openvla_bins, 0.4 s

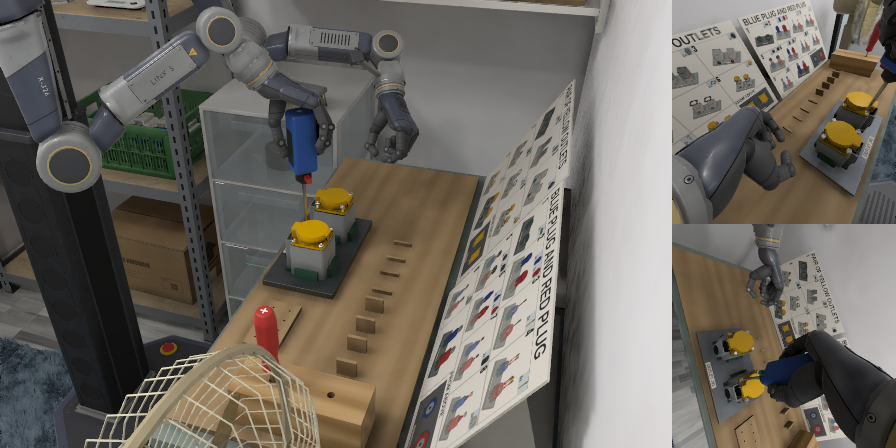R -61 -131 1086, 8 93 36, 94 -19 28, 38, tips 19 20 125, 20 72 126, 4 74 125, -13 73 121, -28 67 109. L 86 -126 1273, -38 90 23, -62 -43 66, 6, tips 18 -32 107, 18 -62 108, 6 -44 74, -10 -40 66, -22 -39 59. Base. Camera 743, -1 -83 -55

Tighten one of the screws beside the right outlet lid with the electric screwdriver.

128 125 127 128 128 128 60 127 134 126 128 125 127 128 127 128 128 128 128 128 128 128 128 128 128 128 128 128 17 128 128 128 128 128 128 128 128 128 128 128 128 128 128 128 128 128 128
